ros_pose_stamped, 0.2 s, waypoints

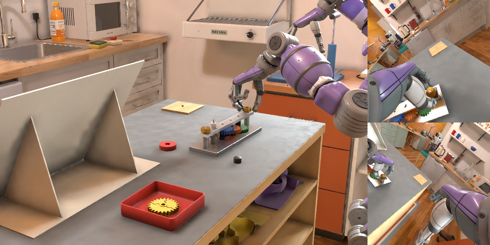R 353 38 215, 0 0 -100, 100 0 0, 96, tips 15 -12 123, 21 106 124, 4 106 125, -13 107 122. L 487 294 75, 0 0 -100, -99 15 0, 30, tips 15 -22 124, 23 -68 126, 6 -67 125, -10 -41 66. Base. Camera 208 1703 489, 31 -90 -31, -95 -32 -1
right_pose: {position: {x: 0.3534, y: 0.0384, z: 0.2150}, orientation: {x: 0.707, y: 0.707, z: 0.000, w: 0.000}}
right_gripper: {position: 0.0960}
right_thumb: {thumb_x: 0.0149, thumb_y: -0.0120, thumb_z: 0.1231}
right_index: {index_x: 0.0211, index_y: 0.1056, index_z: 0.1242}
right_middle: {middle_x: 0.0039, middle_y: 0.1063, middle_z: 0.1253}
right_ring: {ring_x: -0.0125, ring_y: 0.1067, ring_z: 0.1216}
left_pose: {position: {x: 0.4871, y: 0.2941, z: 0.0748}, orientation: {x: -0.653, y: 0.758, z: -0.002, w: 0.001}}
left_gripper: {position: 0.0305}
left_thumb: {thumb_x: 0.0150, thumb_y: -0.0219, thumb_z: 0.1240}
left_index: {index_x: 0.0234, index_y: -0.0676, index_z: 0.1256}
left_middle: {middle_x: 0.0058, middle_y: -0.0672, middle_z: 0.1252}
left_ring: {ring_x: -0.0100, ring_y: -0.0405, ring_z: 0.0655}
base: {forward: 0.0000, left: 0.0000, turn_left: 0.000}

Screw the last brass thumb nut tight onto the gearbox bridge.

left_pose: {position: {x: 0.4871, y: 0.2940, z: 0.0748}, orientation: {x: -0.653, y: 0.758, z: -0.002, w: 0.001}}
left_gripper: {position: 0.0226}
left_thumb: {thumb_x: 0.0150, thumb_y: -0.0255, thumb_z: 0.1240}
left_index: {index_x: 0.0234, index_y: -0.0615, index_z: 0.1256}
left_middle: {middle_x: 0.0058, middle_y: -0.0621, middle_z: 0.1252}
left_ring: {ring_x: -0.0099, ring_y: -0.0406, ring_z: 0.0650}
